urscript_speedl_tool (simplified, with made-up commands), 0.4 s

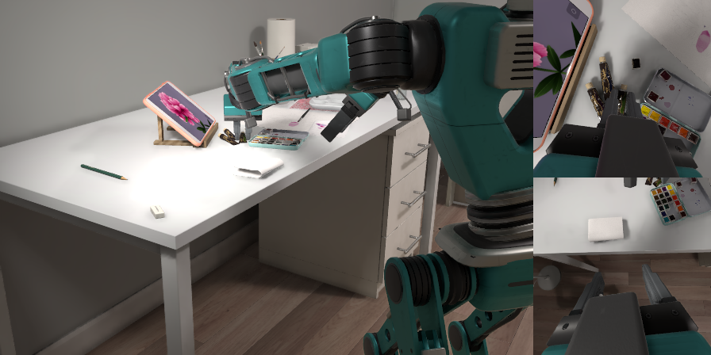R 146 340 1233, -56 79 26, 41 0 91, 70. L -63 429 1511, -4 85 53, 100 0 7, 17. Camera 1186, 0 34 94, 100 0 0

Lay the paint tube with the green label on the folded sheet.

right: speedl(in_tool([0.000, 0.000, 0.000, 0.00, 0.00, 0.00]), a=5)
right: rq_move(66)
left: speedl(in_tool([0.020, 0.002, -0.062, 0.00, 0.00, 0.00]), a=5)
left: rq_move(215)
